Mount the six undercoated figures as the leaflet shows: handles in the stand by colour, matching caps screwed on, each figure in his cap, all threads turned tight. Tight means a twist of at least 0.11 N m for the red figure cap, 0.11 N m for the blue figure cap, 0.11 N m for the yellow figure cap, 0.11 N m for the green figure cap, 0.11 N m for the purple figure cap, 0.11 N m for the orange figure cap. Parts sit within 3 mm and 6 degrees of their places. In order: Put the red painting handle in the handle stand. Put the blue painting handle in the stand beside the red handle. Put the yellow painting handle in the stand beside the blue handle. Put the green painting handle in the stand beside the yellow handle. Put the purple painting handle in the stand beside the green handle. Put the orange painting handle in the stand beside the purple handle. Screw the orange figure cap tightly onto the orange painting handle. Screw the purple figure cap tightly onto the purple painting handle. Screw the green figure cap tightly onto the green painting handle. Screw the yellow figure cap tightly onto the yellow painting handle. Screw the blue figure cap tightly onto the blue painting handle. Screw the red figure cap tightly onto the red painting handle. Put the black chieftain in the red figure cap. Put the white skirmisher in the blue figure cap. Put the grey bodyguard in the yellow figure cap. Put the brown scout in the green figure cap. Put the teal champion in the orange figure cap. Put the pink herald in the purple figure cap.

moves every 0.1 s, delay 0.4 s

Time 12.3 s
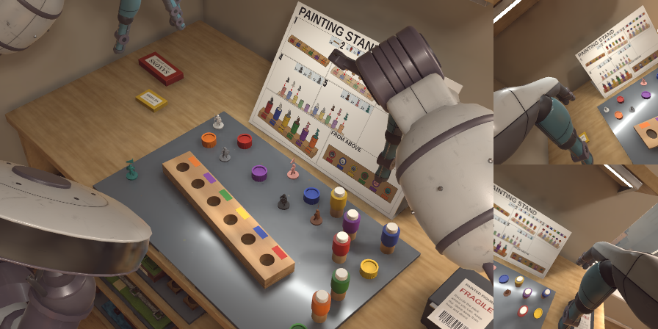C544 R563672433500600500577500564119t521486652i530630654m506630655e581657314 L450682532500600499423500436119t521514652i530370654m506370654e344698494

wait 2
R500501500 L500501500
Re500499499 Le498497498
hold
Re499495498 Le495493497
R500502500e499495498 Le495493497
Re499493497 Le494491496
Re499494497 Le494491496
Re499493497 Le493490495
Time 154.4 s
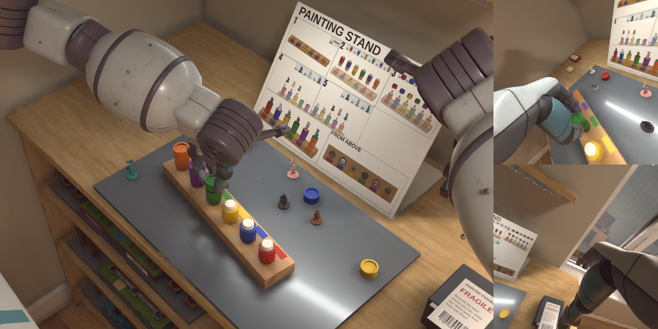C544 R579649405509599508582488556119t521486652i530630654m506630655e564602269 L483724468499600500539501408023t522463652i534419654m508422654e395639489

L498506500498558499500e446480498
L499506501498555499500e458480497
L499506501498549499500e473480498
L499506501498543499500e488477499
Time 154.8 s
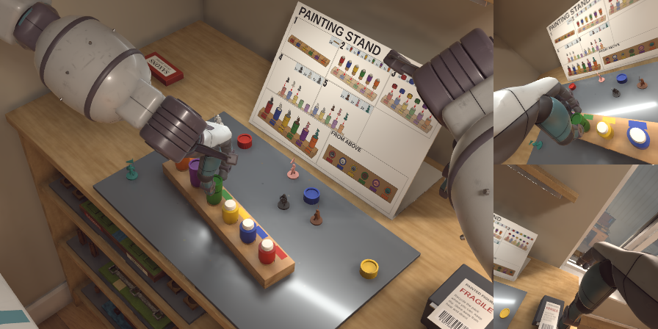C544 R579649405509599509582488556119t521486652i530630654m506630655e564602269 L483724468498600501459500409022t522463652i534419654m508422654e376628493

L499506500498538499500e502473501
L499506500498534500500
L499506500498528500500
L500506501498522500500e524472503
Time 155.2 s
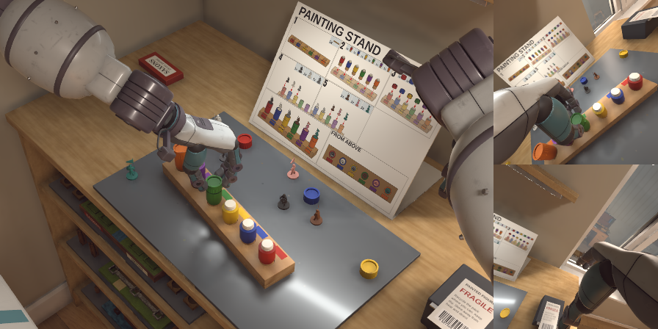C544 R579649405509599508582488556119t521486652i530630654m506630655e564602269 L482724468498600501407498463022t522463652i534419654m508422654e360619492

L500506502499518501500e519484502
L500506501499516501500e510500501
L499505501499517501500e498517500
L499506500499520501500e491531500
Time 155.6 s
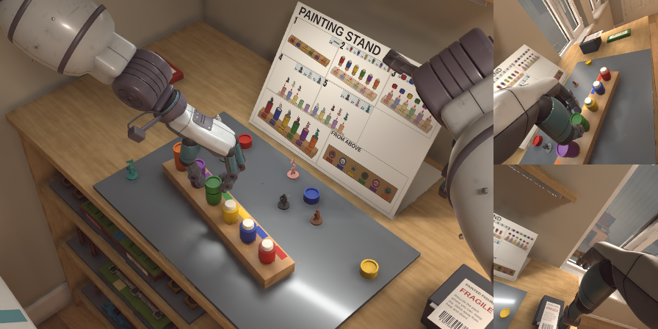C544 R579649405509599508582488556119t521486652i530630654m506630655e564602269 L482724468500600501400500510022t522463652i534419654m508422654e364606493

L499506500499523501500
L499506500499528501500
L500506500499532500500
L500506499499539500500e523522501
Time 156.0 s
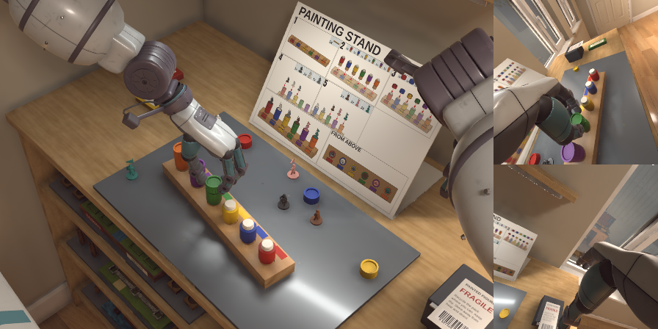C544 R579649405509599509582488556119t521486652i530630654m506630655e564602269 L482724469500600501406499533022t522463652i534419654m508422654e367604493

L500506500499546501500e537517502
L500506500499553501500e551513501
L501507500500558502500t501473491i498515495e559511499
L501506500500561502500e563507497
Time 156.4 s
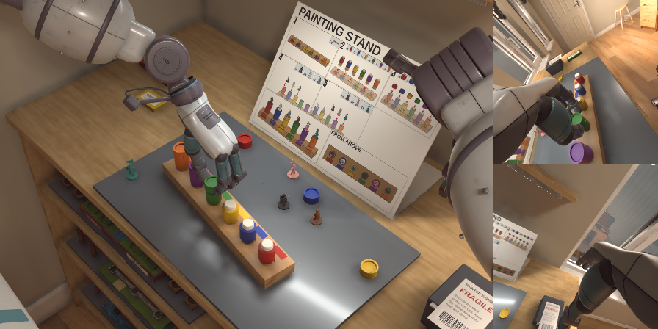C544 R579649405509599508582488556119t521486652i530630654m506630655e564602269 L482724469500600500425500566022t522463652i534419654m508422654e367616493

L500507499500561502500e564504494
L500506500500556502500e556500493
L500506500501548502500t503472491i498513496e546498492
L499506499501537502500e534499493
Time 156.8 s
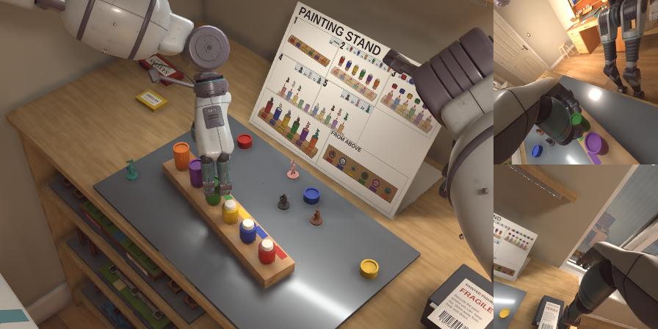C544 R579649405509599508582488556119t521486652i530630654m506630655e564602269 L483724469501600500486500599022t522463652i534419654m508422654e383621493

L500506500501525502500e523499495
L499506500501515502500e514500496
hold
hold
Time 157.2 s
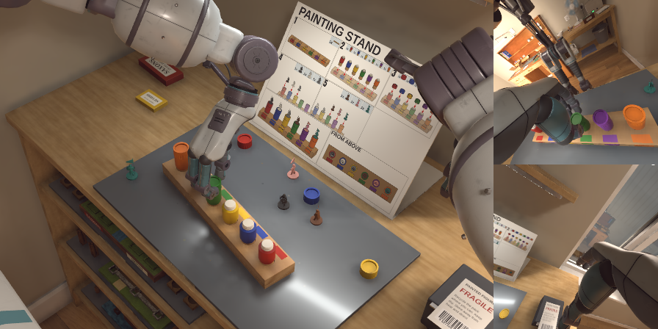C544 R579649405509599508582488556119t521486652i530630654m506630655e564602269 L483725469501600499559501581022t522463652i534420654m508422653e404621491

hold
hold
L499503501500500500500t501479493i498510497m500509496
L499500501t500493498i499503499m500503499
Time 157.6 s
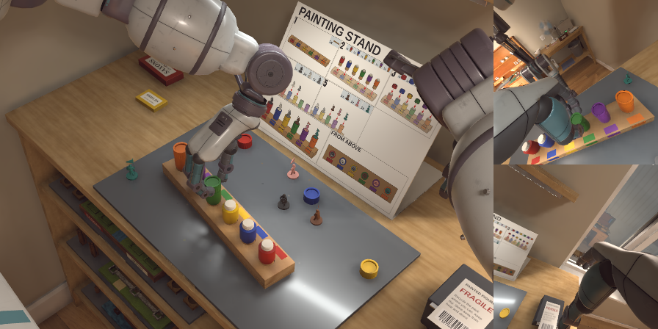C544 R579649405509599508582488556119t521486652i530630654m506630655e564602269 L483725469500600499577501564022t522463653i535420654m508422653e409620489

Lt500501500i500499500m500499500
L500500500
Lm500499500
L500500499500498500500t500500499i500499500m500499500
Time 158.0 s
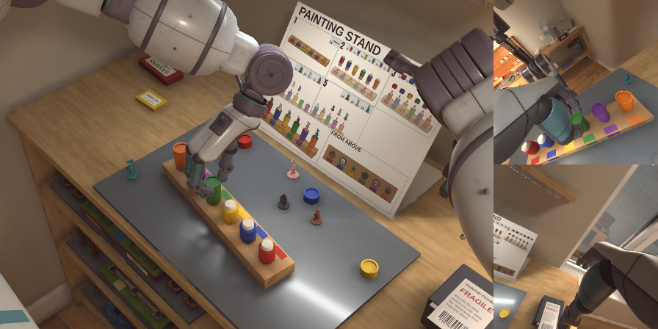C544 R579649405509599508582488556119t521486652i530630654m506630655e564602269 L483724469499600500577501564022t522464653i535420654m508422653e410620489

L500498500500489500500t500502500i500497500m500497500
L500495500500477500500t500505500i500495500m500494500e484499504
L499494501500462500500i499496500m501494501e470499506
L498495501500450500500e457500508
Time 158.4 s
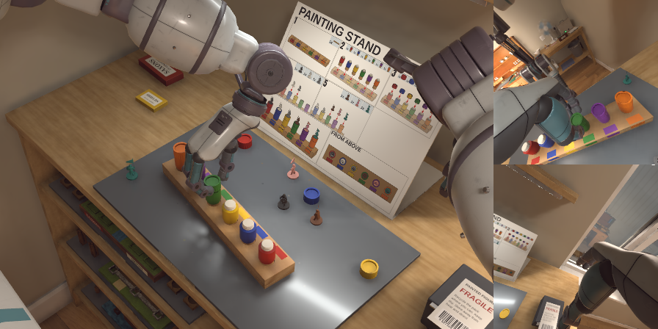C544 R579649405509599508582488556119t521486652i530630654m506630655e564602269 L483724469499600500577501564027t522466653i535418654m508420654e409620490

L498497501500443500500i499500500e446502507
L498499500499441499500e441500506
L499499500499440498500t499500501
L499500500500440498500e439494500
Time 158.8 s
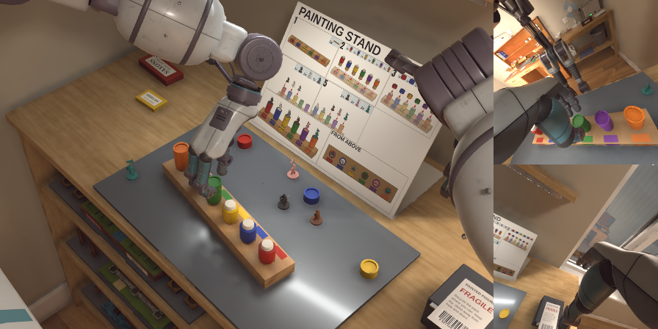C544 R579649405509599509582488556119t521486652i530630654m506630655e564602269 L483722469499600500547500588036t522470653i534413654m508414654e403619491

L499500500500446498500
L499498500500453498500e460485497
L498501498499460498500
L500500499500466498500e482480499
